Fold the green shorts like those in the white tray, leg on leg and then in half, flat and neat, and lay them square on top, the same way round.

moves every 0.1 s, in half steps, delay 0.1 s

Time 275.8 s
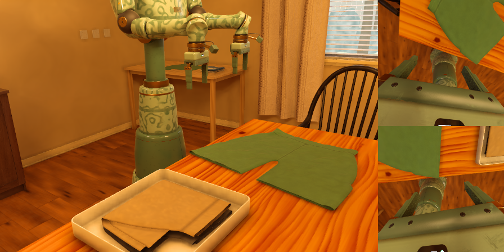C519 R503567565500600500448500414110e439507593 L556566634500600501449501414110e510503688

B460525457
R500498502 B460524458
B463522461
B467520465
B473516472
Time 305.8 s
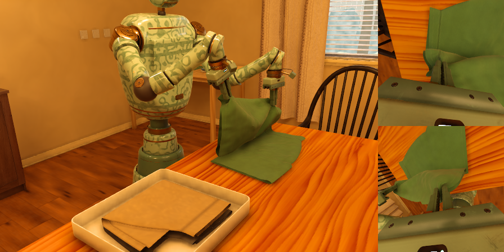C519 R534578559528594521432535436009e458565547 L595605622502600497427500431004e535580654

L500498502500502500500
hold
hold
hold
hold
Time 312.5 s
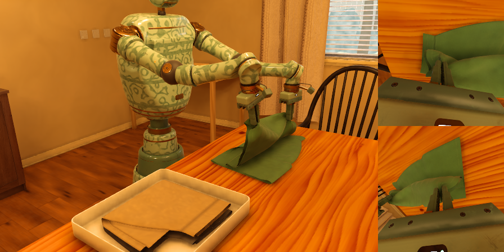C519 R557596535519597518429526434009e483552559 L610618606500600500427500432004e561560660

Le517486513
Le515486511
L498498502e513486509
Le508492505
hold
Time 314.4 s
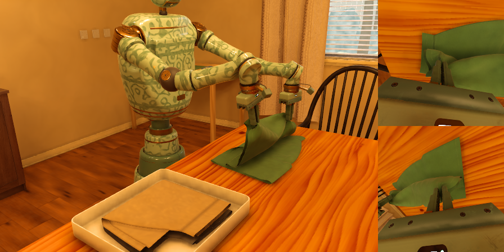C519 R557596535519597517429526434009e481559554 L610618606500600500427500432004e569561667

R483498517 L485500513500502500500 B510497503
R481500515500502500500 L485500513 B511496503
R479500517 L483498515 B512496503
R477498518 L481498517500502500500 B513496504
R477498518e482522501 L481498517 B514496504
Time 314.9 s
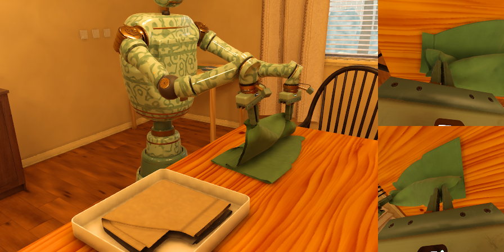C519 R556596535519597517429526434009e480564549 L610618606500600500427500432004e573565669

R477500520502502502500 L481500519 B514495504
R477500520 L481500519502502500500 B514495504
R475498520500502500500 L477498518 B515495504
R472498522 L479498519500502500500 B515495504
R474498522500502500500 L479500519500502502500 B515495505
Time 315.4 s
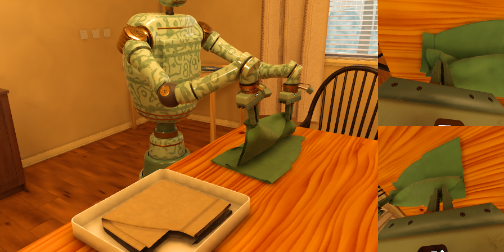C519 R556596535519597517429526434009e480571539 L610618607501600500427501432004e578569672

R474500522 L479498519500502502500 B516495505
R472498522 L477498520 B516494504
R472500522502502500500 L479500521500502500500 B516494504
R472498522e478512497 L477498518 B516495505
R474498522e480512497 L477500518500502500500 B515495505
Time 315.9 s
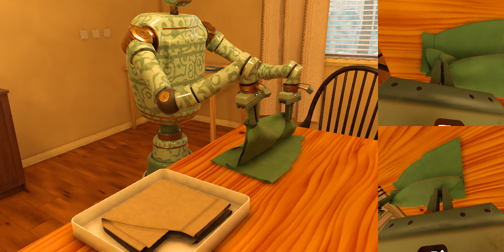C519 R556596535519596518429526434009e480574530 L610617607500600500427500432004e583571674

R476498522500502500500e478508495 L481500521 B515495504
R475498520e478506493 L479498519 B515495504
R475498518500502500500e478504493 L479498517500502502500 B515495504
R477500520e480504493 L481500517 B514495504
R477500520e482502495 L481498517500502500500 B513495504
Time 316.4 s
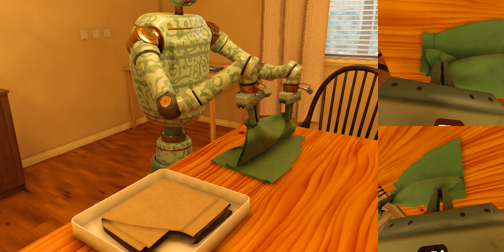C519 R556596535520597517429526434009e481576521 L610618606500600499427500432004e587572675

R477500518500502502500e484502495 L481500517502502500500 B512496504
R479498517 L481498515 B512496504
R481498517 L485498515500502500500 B512496503
R483498515 L487498513 B511496503
R483500513 L485500511 B509497503
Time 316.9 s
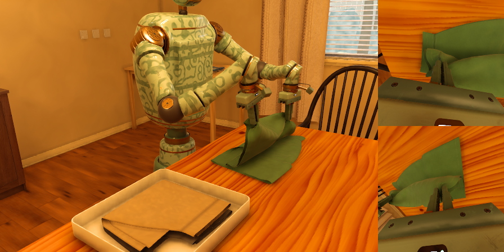C519 R556596535519597517429525434009e482576515 L610618607500600500427500432004e590572676

R483498513500502500500 L487498511 B508497502
R487498513 L489498511 B508497502
R489498509 L489500509500502500500 B507498502
R489500507 L492500505 B506498502
R491498507 L494498506 B505498501
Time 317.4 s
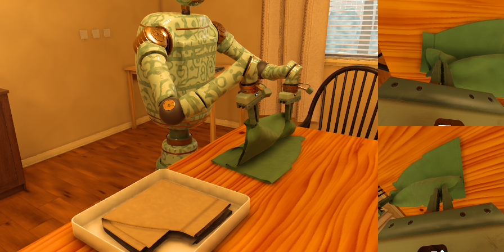C519 R556596535519597517429526434009e483576510 L610618607500600500427500432004e592573676

R494498506 L494498506 B503499501
R496498502 B502500501
hold
R498498502
L498498500
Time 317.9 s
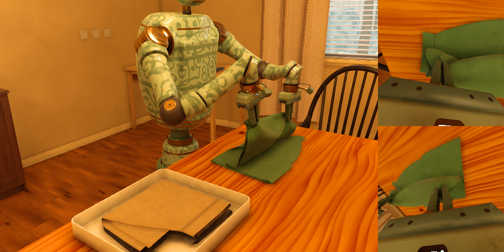C519 R556596535519597517429525434009e484576509 L610618607500600500427500432004e592572676

hold
hold
hold
R498498502
R496490506502500502500 L498496502502500502500
R491482509504500504500 L496492506504500504500
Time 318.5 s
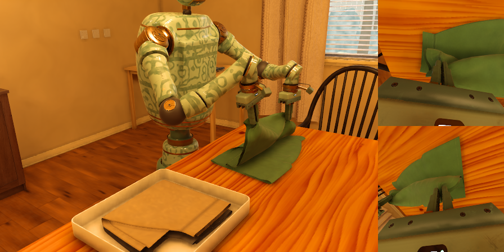C519 R556596536518597518429525434009e484576508 L609617607500600500427500432004e592572676

R489476513506500504500 L495488508506500504500
R485474515508500505500 L495488508508500505500
R483472519508500507500 L493488510508500507500
R483472521507500509500 L491486511507500509500
R480472523509500509500 L491486513507500509500
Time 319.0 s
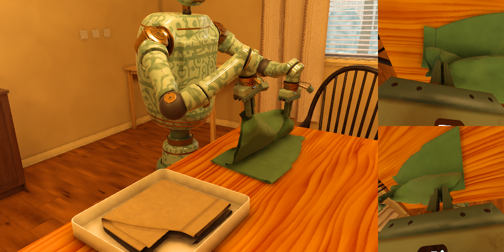C519 R552589540513596524428525436009e485568503 L608614609494600507427500432004e596568675

R478474525509500509500e503482488 L489486513509500509500
R476478526509500509500e503486492 L489488513509502509500
R474482528509500509500e499486492 L489488515509502509500
R474484528509500509500e497488492 L487488517509500509500
R474486530510500507500e498492494 L485490517509500509500
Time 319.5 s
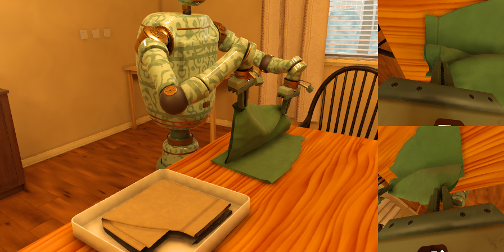C519 R546584547506595531426525438008e485564501 L605611613486598515427500432004e598564675

R472488530510500507500e496494496 L485492517510500507500
R472490528509500509500e496496496 L485490517508500507500
R472492530509498509500e498496498 L483490517507500509500
R474494528508498507500e498498498 L483494517507500509500
R474494526506500506500e496500500 L485494515508500507500
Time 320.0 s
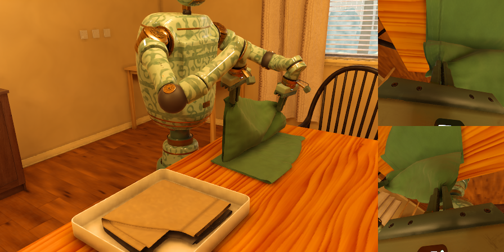C519 R539581555499592539424525440008e484563499 L601609617479595522427500432004e600560676

R476494524508500507500 L485494515508500507500
R478496523506500506500 L487494513506500504500
R481498519504500504500 L489496511504500504500
R489498511504500502500 L493498508
hold
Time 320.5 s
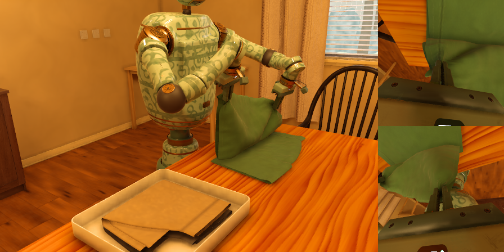C519 R533580561495590543423524441008e483563499 L597608621475593527427500432004e601557677

L500500500502500500500
L500498500
hold
hold
hold
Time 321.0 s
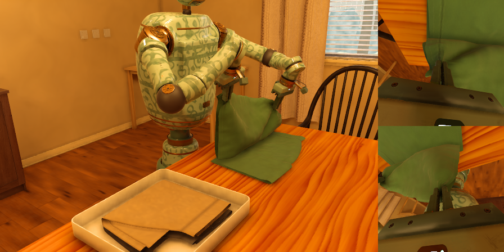C519 R533580561494590544422524442008e483563499 L597608621474593528427500432004e601557677

hold
hold
hold
hold
hold
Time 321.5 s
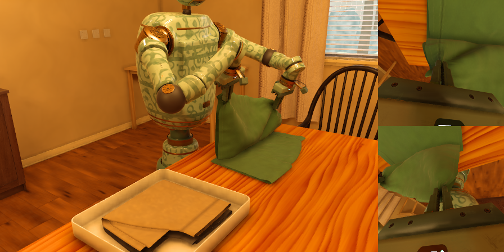C519 R533580561494590544422524441008e483563499 L597608621474593528427500432004e601557677

hold
hold
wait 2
R491500509 L496500504
R483500517 L493500508
R481500519 L491500509
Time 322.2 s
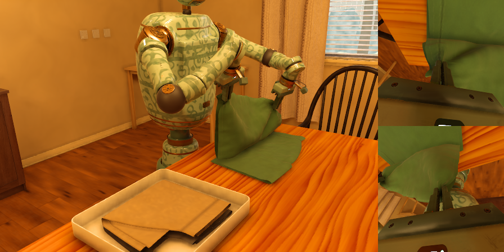C519 R532580562494590544423524441008e483563499 L597608621474593528427500432004e601557677

R483500517 L493500508
R489502511e500510506 L496502504
R496506506 L498504500
R502518498 L502510496
R507528492 L504516494
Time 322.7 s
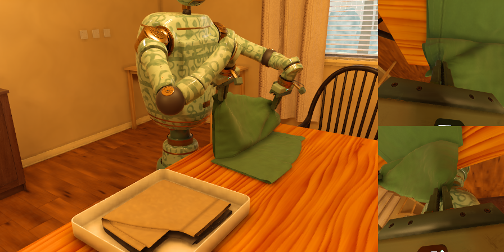C519 R529581566494590544422524442008e482565500 L596609622474593528427500432004e601558679

R509530489 L507518492
R509530489 L507516492e493520489
R511528487 L509514493
R513526485500498502500 L509512493500500500500
R515526483 L509512491
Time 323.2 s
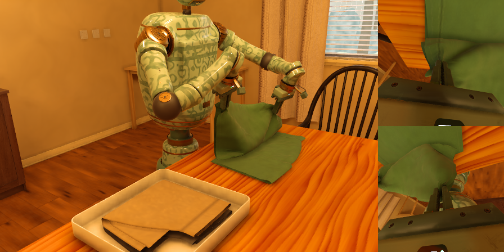C519 R531589563494589544423524441008e479570502 L598614620474593528427500432004e599562676

R517526483500500502500e499516512 L509512489
R517524483e501516512 L509510491502500500500
R515522483498500502500e503510508 L507510490
R515520481 L507510490500502502500
R515520481500498502500 L509508493
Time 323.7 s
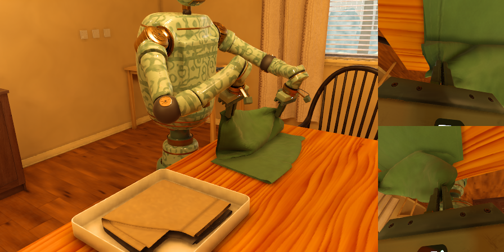C519 R537597557491589544422521441008e480574505 L600617617473592529427500432004e598564671

R515518483 L507508492500500500500
R517518483 L507508492
R515516483498500502500 L507506492
R515514483 L507506492502500500500
R515512485 L506506494
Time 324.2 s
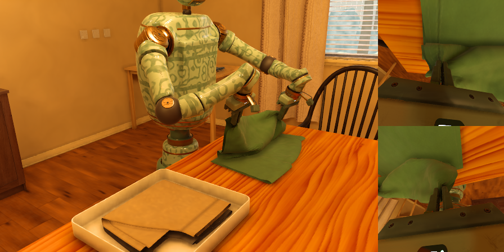C519 R541602553489589544422520440008e481574506 L602619615473592529427500432004e598565669

R513510485500498500500 L504504494
R511508487e508506507 L504502494
R509506491500500502500e508506507 L504502494
R504504494
hold
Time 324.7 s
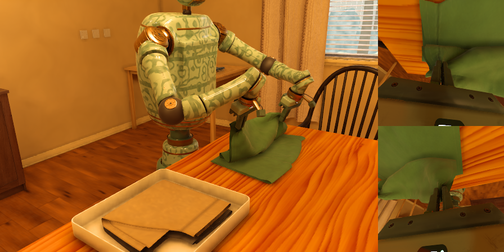C519 R545605549488589544423519440008e483575508 L604621614473592530427500432004e598566666

hold
L500500502500500502500
hold
hold
hold
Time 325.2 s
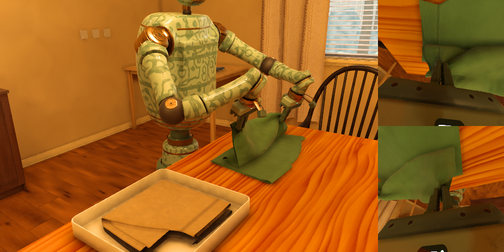C519 R545605548488589543423519440008e484575508 L604621614472591530427500432004e598566666

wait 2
R496488504 L498494502502500500500
R493478508502500502500 L496488504504500502500
R491472509506500504500 L496486504504500504500
R489468511506500504500 L496486506506500504500
R487466513506500506500 L493484508506500506500
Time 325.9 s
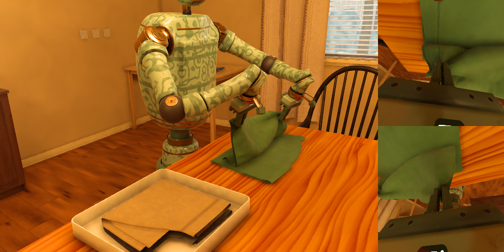C519 R544601550487588545422519440008e484573506 L604619614471590531427500432004e599564666

R487466515508500507500 L493484508506500506500e512474497
R485464517508500507500 L491484509508500507500e514470497
R483464517508500507500 L489482511508500507500e512474499
R483466519508500507500 L487484513508500507500e510476501
R481468521508498507500 L487484513507500509500e510476499
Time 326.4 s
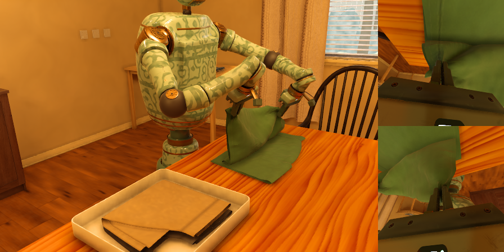C519 R540592554482584550421518441004e485567502 L601615616466586537427500432004e602558665

R478470523509498509500 L487486515507500509500e508478499
R478474525509500509500 L487486515509500509500e508480501
R476478524508500507490 L485488515510500507500e508480499
R476484524508500507500 L485490517508500507500e506482500
R476488526509500509500 L483490519507500509500e506480500
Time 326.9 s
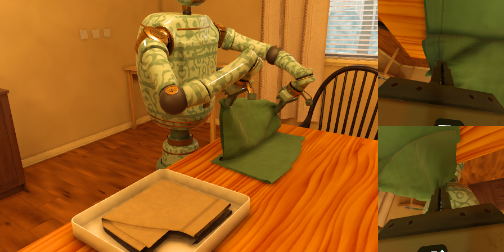C519 R533584561475579557420517442004e485564500 L597611621459580544427500432004e604551665

R474492526509500509500 L483494519509500509500
R472492526511500511500e492514505 L483494519511500509500
R472492528511500511500 L481494521509500511500
R474494530509500509500 L478494523509500509500
R474494528508500507500 L478494525509500509500
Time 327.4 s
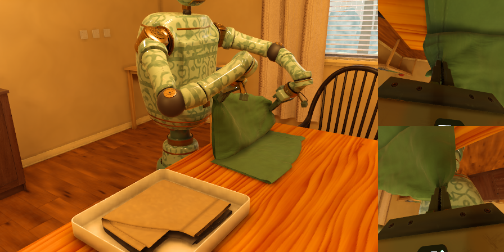C519 R527582567469571563419515444004e483567501 L593610625453573550427500432004e605548665

R474494526508500507500 L478494523507500509500e504488504
R474494526509500509500 L478496523508500507500e504486504
R476496524508500507500 L481496521508500507500e504488504
R476496524508500507500 L483496519508500507500e502490504
R481496521506500506500 L485496517506500506500
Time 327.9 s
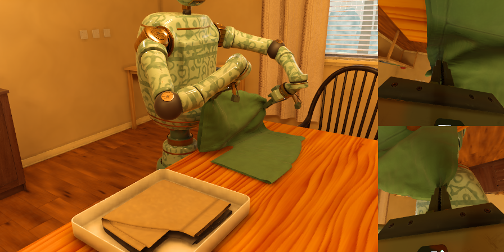C519 R520581575465564568418514445004e481570502 L587609632448565555427500432004e606545667

R483498519506500504500 L487498515504500504500
R489500511 L491498509
L496498504502500500500
hold
R500498500
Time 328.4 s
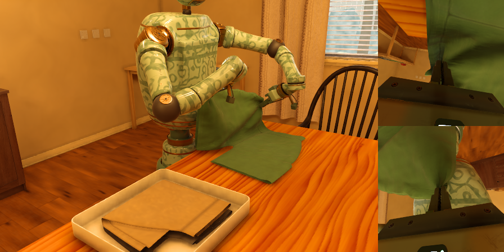C519 R517581579463560571417513446004e479571503 L584608635446562557427500432004e606545668

hold
hold
hold
hold
L500500500
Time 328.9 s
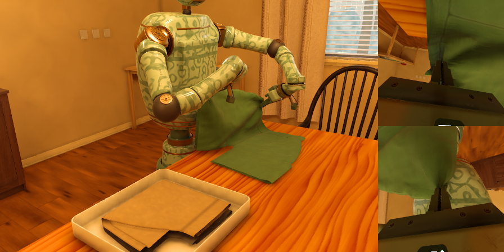C519 R517581579463560571417513446004e479571503 L584609635446562558427500432004e606545668

hold
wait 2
R502506496 L502500498
R509514491498498502500 L504502496498500498500
R513518487 L506502494496502498500
R513518485e504506504 L507502492496502498500
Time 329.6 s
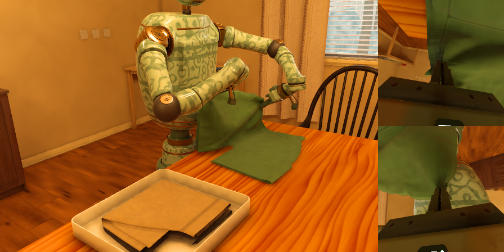C519 R518583577462560570417512445004e479571503 L585609634447563557427500432004e606545668

R515520483500498500500e504506506 L507504490496500498500
R517522481498496502500e508502505 L509504489496500498500
R519520479 L511504489496500496500
R520518477498498502500 L511504489
R522516475498496502500 L511502487496500498500
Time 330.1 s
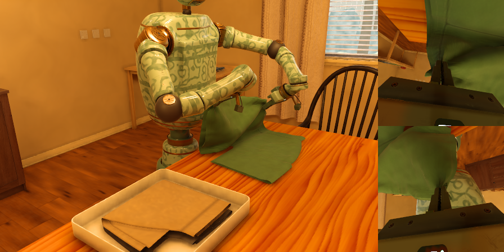C519 R523588572460560569418510443004e481572504 L588610631449566555427500432004e606546666

R524518476 L513502485496500496500
R524516476498498502500 L513504487496500496500
R522514475498496502500 L513504487496500496500
R522512475 L513504485496500498500
R522512475498498500500e516496503 L513502485496500498500
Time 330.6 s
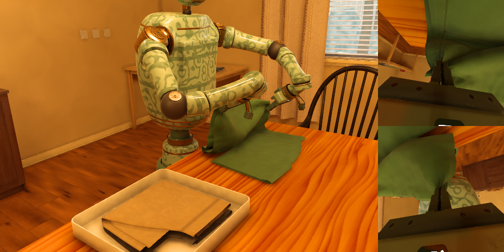C519 R530593564456560567420508440004e486569504 L592612627451569553427500432004e606546663

R520510477496498502500e518496503 L511502487496500496500
R519508479 L511502489
R517504483498498500500 L511502491498500498500
R513502485 L509500491
R507502490500498500500 L502500494
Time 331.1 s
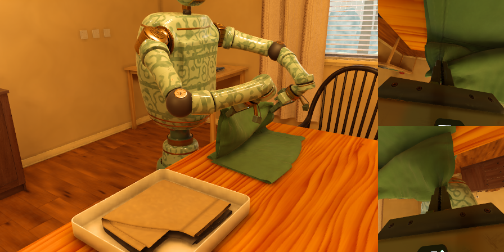C519 R535595559455561565421507439004e490568505 L595612624452572551427500432004e606547661

hold
hold
hold
hold
hold
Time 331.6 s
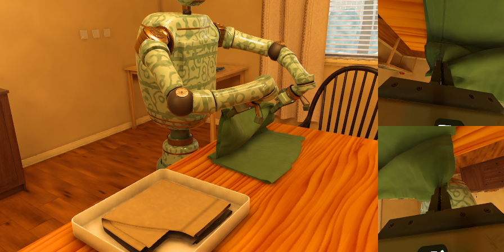C519 R536596558454561565422507438004e491567505 L595612623453572551427500432004e605547660

hold
R500504502e505480486 L500504500
R500516500500500502500e510462469 L500518500e509494493
R502534498e515468463 L500534502e515496487
R502546498e514486469 L502546500e515512487
